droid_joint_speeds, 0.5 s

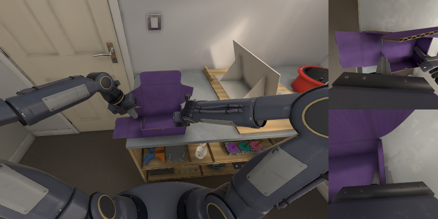R joints -18 16 3 123 -62 32 67, 451 -132 23, 50 0 -87, 0 -100 0, 9. L joints 30 22 54 101 -20 63 31, 435 107 102, 7 -37 -93, 0 -93 37, 0. Torso joints 387. Base. Head -4 48. Camera 49 -6 560, 67 -5 -74, -8 -100 0

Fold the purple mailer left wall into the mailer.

[0.00, 0.00, 0.00, 0.00, -0.01, 0.00, 0.01, 0.94, 0.36, 0.28, 0.25, -0.36, 0.44, -0.04, -0.48, 1.00, 0.001, 0.000, 0.000, 0.000, 0.00, 0.00]
